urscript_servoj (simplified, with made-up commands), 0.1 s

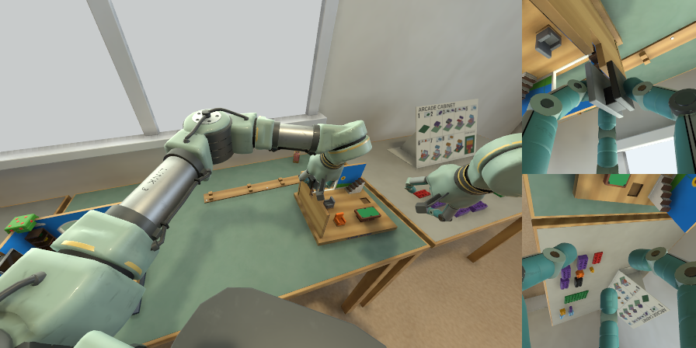R joints 105 54 -99 115 91 -88 76, 581 -281 228, 59 -4 -81, 78 28 56, 49, tips 0 -41 146, 25 15 147, -24 14 147. L joints 96 7 -93 87 -151 113 163, 604 4 191, 48 17 -86, -49 87 -10, 23, tips 0 23 148, 15 -9 150, -14 -11 149. Torso joints 300. Base. Camera 108 24 587, 74 24 -63, 31 -95 0
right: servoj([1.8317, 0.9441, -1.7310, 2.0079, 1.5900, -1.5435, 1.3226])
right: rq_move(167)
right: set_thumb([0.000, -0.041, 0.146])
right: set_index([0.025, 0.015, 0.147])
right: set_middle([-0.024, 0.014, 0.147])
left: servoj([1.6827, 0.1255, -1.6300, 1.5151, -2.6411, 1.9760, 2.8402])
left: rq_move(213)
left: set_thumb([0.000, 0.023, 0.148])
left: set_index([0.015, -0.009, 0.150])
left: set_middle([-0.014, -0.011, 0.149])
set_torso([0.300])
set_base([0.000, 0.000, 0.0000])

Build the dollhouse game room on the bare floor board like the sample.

right: servoj([1.8320, 0.9428, -1.7311, 2.0078, 1.5902, -1.5438, 1.3232])
right: set_index([0.024, 0.014, 0.147])
right: set_middle([-0.025, 0.014, 0.146])
left: servoj([1.6679, 0.0798, -1.6356, 1.4734, -2.6531, 1.9748, 2.8563])
left: rq_move(240)
left: set_thumb([0.000, 0.012, 0.144])
left: set_index([0.012, -0.003, 0.148])
left: set_middle([-0.014, -0.006, 0.148])
set_base([0.000, 0.000, -0.0002])
